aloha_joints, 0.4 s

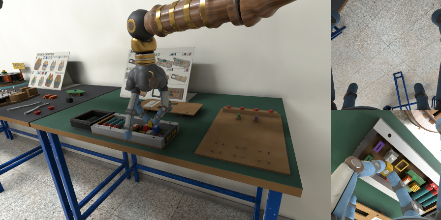R joints 59 64 -116 126 54 -87 -10, 464 -174 61, 0 -1 -100, 10 99 -1, 10, tips 0 -15 178, 116 0 177, 0 15 178, -115 0 177. L joints 30 76 89 92 -76 -91 -32, 249 868 216, 0 0 -100, 0 -100 0, 195, tips 0 110 179, 110 0 179, 0 -110 179, -110 0 179. Torso joints 459. Base. Camera -25 -467 306, 84 41 -35, 42 -91 -6
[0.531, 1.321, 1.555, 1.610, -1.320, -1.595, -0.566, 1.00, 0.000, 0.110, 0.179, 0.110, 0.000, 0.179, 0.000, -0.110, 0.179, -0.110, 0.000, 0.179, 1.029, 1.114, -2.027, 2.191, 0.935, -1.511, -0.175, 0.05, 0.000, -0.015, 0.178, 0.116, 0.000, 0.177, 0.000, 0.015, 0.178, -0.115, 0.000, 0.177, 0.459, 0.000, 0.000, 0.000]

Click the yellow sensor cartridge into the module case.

[0.531, 1.322, 1.555, 1.613, -1.321, -1.596, -0.568, 1.00, 0.000, 0.110, 0.179, 0.110, 0.000, 0.179, 0.000, -0.110, 0.179, -0.110, 0.000, 0.179, 0.951, 1.075, -2.034, 2.187, 0.901, -1.520, -0.154, 0.00, 0.000, 0.000, 0.169, 0.116, 0.000, 0.177, 0.000, -0.006, 0.165, -0.116, 0.000, 0.176, 0.459, 0.000, 0.000, 0.000]
